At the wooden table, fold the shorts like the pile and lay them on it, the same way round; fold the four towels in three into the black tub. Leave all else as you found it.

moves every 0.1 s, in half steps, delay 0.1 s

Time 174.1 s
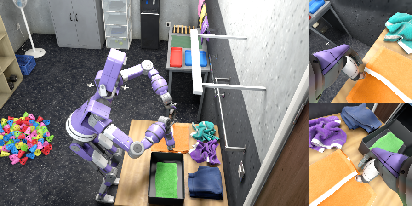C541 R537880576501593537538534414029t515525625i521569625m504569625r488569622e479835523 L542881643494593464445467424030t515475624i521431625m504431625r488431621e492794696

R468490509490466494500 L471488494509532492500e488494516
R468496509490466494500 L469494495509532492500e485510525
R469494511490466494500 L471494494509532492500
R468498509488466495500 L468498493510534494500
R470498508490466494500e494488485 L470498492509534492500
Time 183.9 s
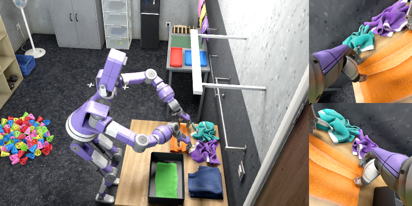C541 R563889579495600500600505492044t515517624i521576626m504576625r488577622e487827529 L568889632495600500400495508045t515483624i521423625m504424625r488423622e499806683

R498476504499500491500 L497476499499500491500e495482512
R499478503500500493500 L498480501499500494500
R501486502500500496500 L500486500500500496500
hold
hold
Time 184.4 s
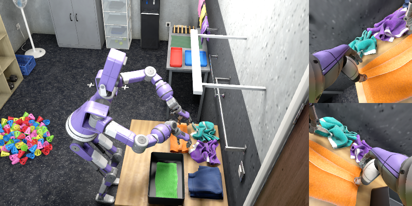C541 R563884580500600500600500492044t515517624i521576626m504576625r488577622e486825528 L568884632500600500400500508045t515483624i521423625m504424625r488423622e498803685

hold
R489500504500500504500 L486502496501500506500
R475502512500500512500 L473502493501500513500
R464504518502500520500 L463502489502500520500
R461506520502500524500 L459504489502500524500
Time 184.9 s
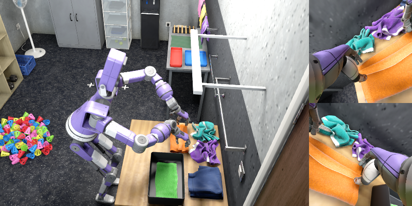C541 R558885582492600501599508492044t515517624i521576626m504576625r488577622e486825528 L563885631492600501401492508045t515483624i521423625m504424625r488423622e498802685

R459510517503500529500 L457510490503500529500
R461514513501500530500 L462516494503500529500
R470522508501500525500 L470522497501500525500
R478530506502500520500 L478528501501500518500e505510488
R485532502501500513500 L483532503501500513500e505512488
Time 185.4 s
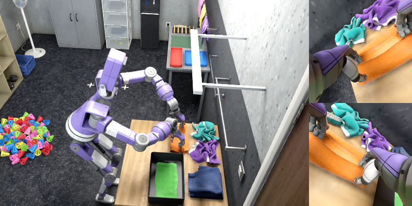C541 R549889585470595503595531492044t515517624i521576626m504576625r488577622e487827532 L553889629470595502405470508045t515483624i521423625m504424625r488423622e499803682

R491528501501500509500 L491530501501500509500
R502518499 L502518499
R513506499 L513506499
R522500499 L521500497
R527500498 L526500497
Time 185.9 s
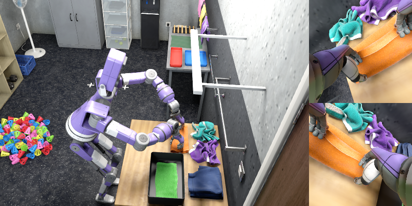C541 R550893585466594503594534492043t515517624i521576625m504576625r488577622e488828535 L554893629466594503406466507044t515483624i521424625m504424625r488423622e500806679

R532500495 L533500497i500500501
R534500494 L534502499
R537500497 L536500495
R537500497 L539500496m500499500
R537498497 L537500497
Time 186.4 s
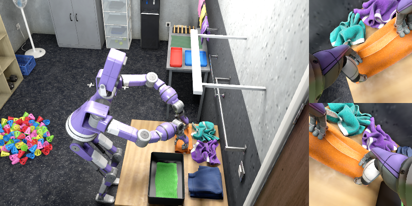C541 R559893584465594503593535492043t515517624i521576625m504576625r488577622e490827543 L563893628466594503406466508044t515483624i521424626m504424625r488423622e502810672

R535496496m500501501 L533498497
R526492497499500491500e505488509 L525492499499500491500
R517488497499500482500 L517486502499500482500i500499499
R509478492499500478500 L511476507499500478500e498470529
R504472491499500478500m500499499 L507472508499500478500
